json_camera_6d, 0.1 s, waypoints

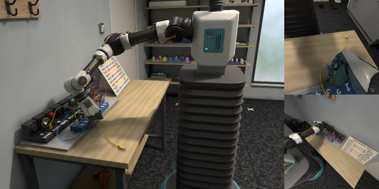R -232 120 1205, 14 62 77, 65 53 -54, 1, tips 17 34 106, 19 56 108, 7 45 63, -10 43 55, -22 42 51. Base. Camera 1307, -3 -94 -34
{"arm": {"position": [-0.232, 0.120, 1.205], "rotation": [0.746, -0.576, 0.334, 0.652, 0.529, -0.543], "gripper": 0.001, "thumb": [0.017, 0.034, 0.106], "index": [0.019, 0.056, 0.108], "middle": [0.007, 0.045, 0.063], "ring": [-0.010, 0.043, 0.055], "little": [-0.022, 0.042, 0.051]}, "base": [0.000, 0.000, 0.000]}

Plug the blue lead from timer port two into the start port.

{"arm": {"position": [-0.251, 0.112, 1.184], "rotation": [0.852, -0.449, 0.270, 0.524, 0.711, -0.469], "gripper": 0.000, "thumb": [0.018, 0.043, 0.101], "index": [0.020, 0.047, 0.103], "middle": [0.007, 0.045, 0.063], "ring": [-0.010, 0.043, 0.055], "little": [-0.021, 0.040, 0.051]}, "base": [0.000, 0.000, 0.000]}
